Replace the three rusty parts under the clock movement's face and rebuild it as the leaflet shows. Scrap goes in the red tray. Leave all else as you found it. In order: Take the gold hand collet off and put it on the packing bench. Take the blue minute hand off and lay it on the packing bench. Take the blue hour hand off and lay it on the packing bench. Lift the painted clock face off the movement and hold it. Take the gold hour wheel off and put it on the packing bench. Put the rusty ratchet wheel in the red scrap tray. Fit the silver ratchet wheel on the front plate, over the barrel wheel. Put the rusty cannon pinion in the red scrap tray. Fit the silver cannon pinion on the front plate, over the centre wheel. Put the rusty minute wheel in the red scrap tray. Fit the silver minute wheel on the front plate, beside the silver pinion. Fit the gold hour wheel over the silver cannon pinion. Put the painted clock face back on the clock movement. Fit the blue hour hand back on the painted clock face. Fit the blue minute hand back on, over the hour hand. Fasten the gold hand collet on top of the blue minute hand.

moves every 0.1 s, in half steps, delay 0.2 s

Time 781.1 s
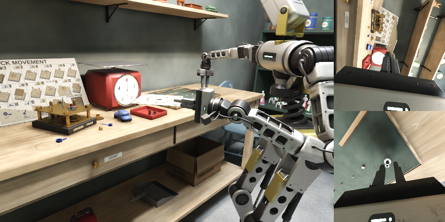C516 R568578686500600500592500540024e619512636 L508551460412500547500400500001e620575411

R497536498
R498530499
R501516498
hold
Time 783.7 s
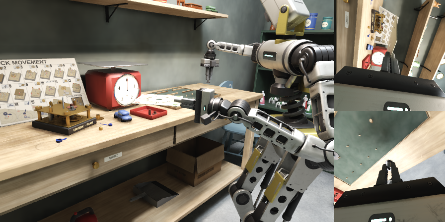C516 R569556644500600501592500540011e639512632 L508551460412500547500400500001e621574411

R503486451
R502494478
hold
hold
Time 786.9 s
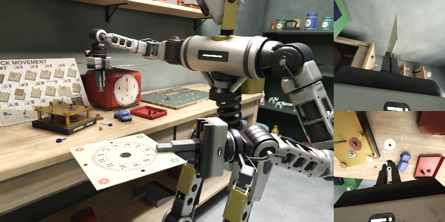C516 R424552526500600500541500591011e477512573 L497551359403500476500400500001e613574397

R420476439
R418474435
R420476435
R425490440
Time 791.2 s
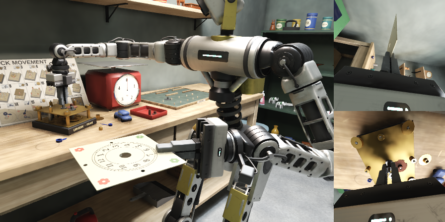C516 R391569505500600500541500591011e448512549 L497551358403500476500400500001e613574397

R500500502500500500513
hold
R500500500
hold
R500492500
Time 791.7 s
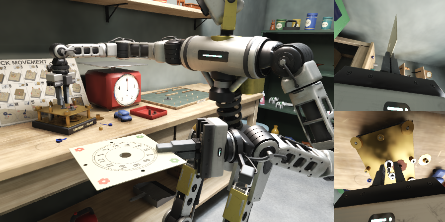C516 R391569505500600500541500591024e449512549 L497551358403500476500400500001e613574397

R502474502
R502458502
R502450502
R507452507
R523458518
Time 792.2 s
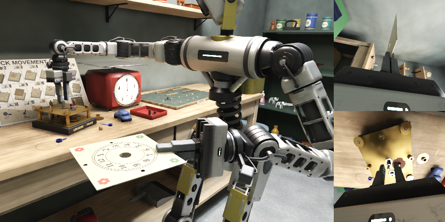C516 R392562505500600500541500591024e449511550 L497551358403500476500400500001e613574397

R535470526
R533498525
R519516515
R507514505
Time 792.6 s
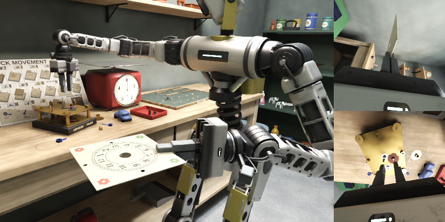C516 R397555509500600500541500591024e453510555 L497551358403500476500400500001e613574397

R502504502
hold
hold
hold
hold
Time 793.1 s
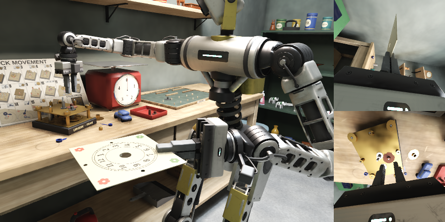C516 R399557511500600500541500591024e454510556 L497551358403500476500400500001e613574397

hold
R500500498
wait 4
R498506500
R498530498
R498552498
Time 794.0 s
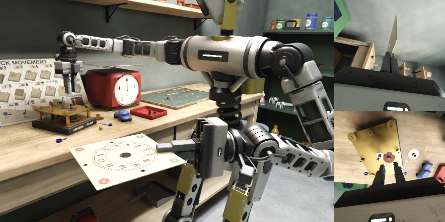C516 R398557510500600500541500591024e454510556 L497551358403500476500400500001e613574397

R500554498
R500544500
R500536500
R500530500
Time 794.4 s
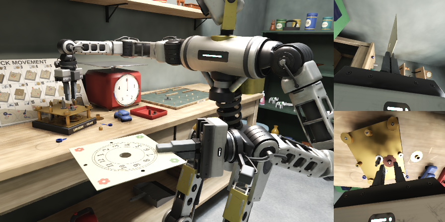C516 R398567510500600500541500591024e454511556 L497551358403500476500400500001e613574397

R500518500
hold
hold
hold
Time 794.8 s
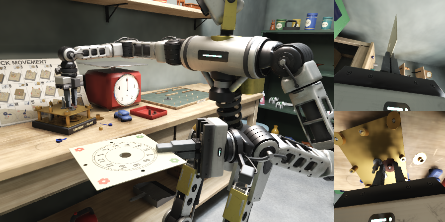C516 R398572510500600500541500591024e454511556 L497551358403500476500400500001e613574397

R500500500500500500476
hold
hold
hold
R500486500
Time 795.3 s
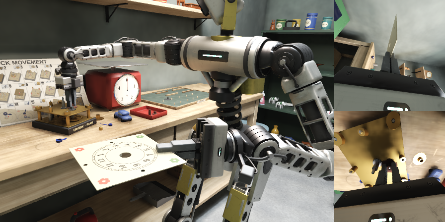C516 R398572510500600500541500591013e454511556 L497551358403500476500400500001e613574397

R500466500
R500450500
R500446500
R502438498
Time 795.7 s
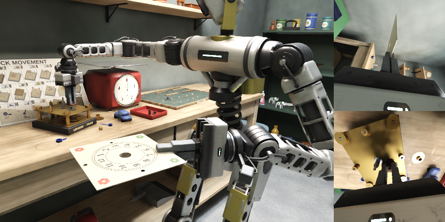C516 R398566510500600500541500591013e454510556 L497551358403500476500400500001e613574397

R501428494
R505436473
R512460439
R516492414
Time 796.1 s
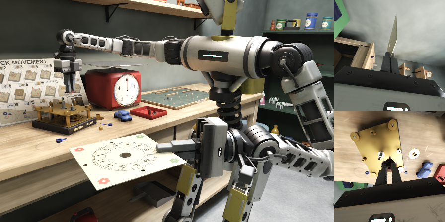C516 R399552507500600500541500591013e452510554 L497551358403500476500400500001e613574397

R516518404
R518534402e467502451 Le498500500
R518536402
R518534402
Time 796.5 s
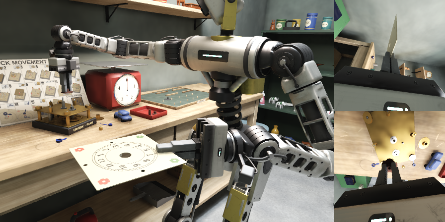C516 R402554488500600501541499591013e445511544 L497551358403500476500400500001e613574397

R518538404
R518538404
R518536404
R518534404
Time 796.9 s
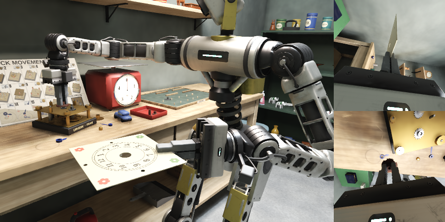C516 R406562466500600501541499591013e439513530 L497551358403500476500400500001e613574397

R516534406
R516532418
R513524435
R509514456
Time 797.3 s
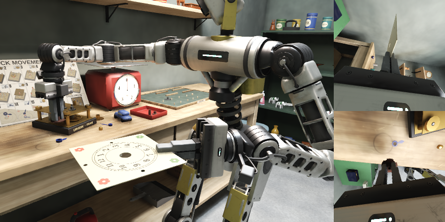C516 R410570447500600501541499591013e435517514 L497551358403500476500400500001e613574397

hold
hold
R500500502
hold
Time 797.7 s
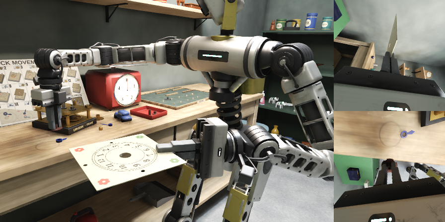C516 R411571441500600500541500591013e435518509 L497551358403500476500400500001e613574397

B498500497
B491500488
L500498502 B482500474
L501496504 B473501461
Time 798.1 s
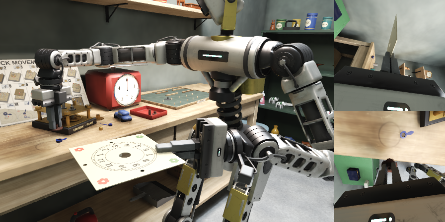C516 R411572444500600501542499591013e436518512 L496551360403500477500400500001e613574398

R501498506 B464502449
R501498504 L500498502 B457502439
L501496504 B453503432
B450503427
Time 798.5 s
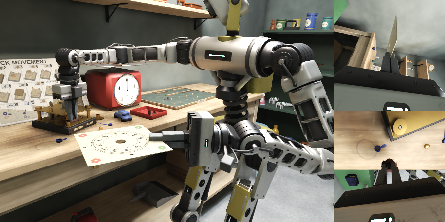C516 R419572475500600500555500583013e454518538 L491551379400500492500400500001e612574400

R500500500 L500498500 B448504425
B448504425
B450504428
B454503434
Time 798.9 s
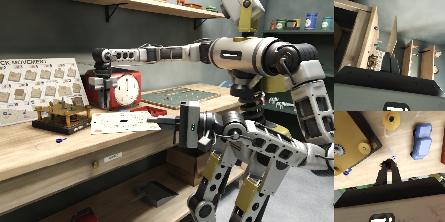C516 R444572525500600500574500567013e488518573 L489551414401500517500400500001e612574403

B459502442
B466501452
B475501463
R497500497 L500500497 B484501476
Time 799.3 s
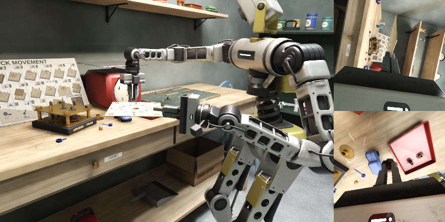C516 R467571553500600500584500554013e521518595 L493551437405500533500400500001e612574406

B493500489
R499500496 L500498497
hold
hold
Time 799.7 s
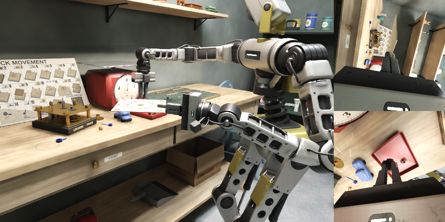C516 R471571558500600500586500551013e530518600 L494551441407500535500400500001e612574406

L501498499
hold
hold
hold
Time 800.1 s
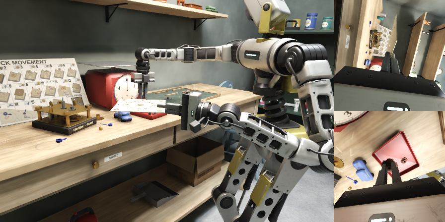C516 R471572557500600500586500551013e529518599 L494551440406500535500400500001e612574406

R508514509
R518530516
R515534513
R506530506
R500526500
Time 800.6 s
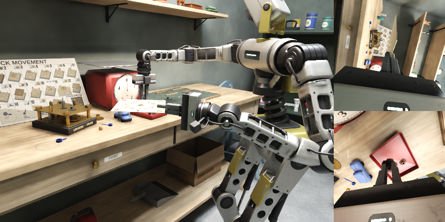C516 R473576559500600500586500551013e532519602 L494551440406500535500400500001e612574406

R500520500
R500510500
hold
hold
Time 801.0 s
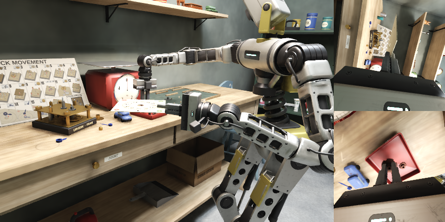C516 R473581560500600500586500551013e532521602 L494551440406500535500400500001e612574406

R500500500
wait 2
R506516497
R510534493
R507538496
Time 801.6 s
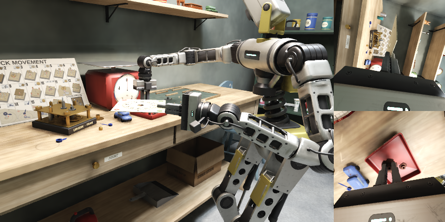C516 R473581559500600500586500551013e532522602 L494551440406500535500400500001e612574406

R501532499
R500526500
R501520499
R500510500
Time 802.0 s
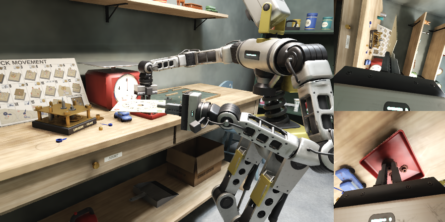C516 R474589559500600500586500551013e532524601 L494551440406500535500400500001e612574406

R501504501
hold
hold
R500500500500500500511
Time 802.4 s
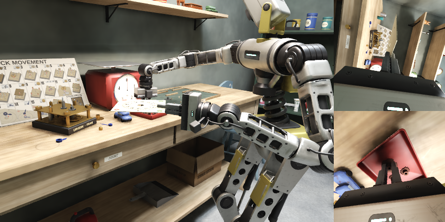C516 R475591559500600500586500551013e532525601 L494551440406500535500400500001e612574406

hold
hold
R500500500
R500496500
